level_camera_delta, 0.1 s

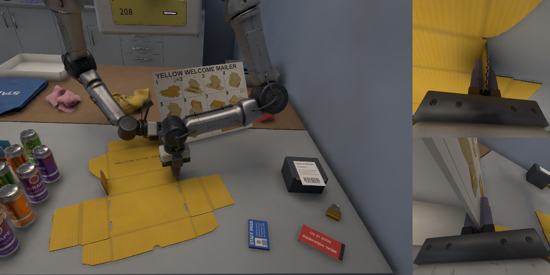R -107 596 870, 93 16 32, 36 -51 -78, 3. L -75 632 664, -1 100 3, 94 -1 34, 2. Base. Camera 664, 3 59 81, 100 -6 0

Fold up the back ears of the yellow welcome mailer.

R502505517504507496497 L506507479496496499498 B500500500
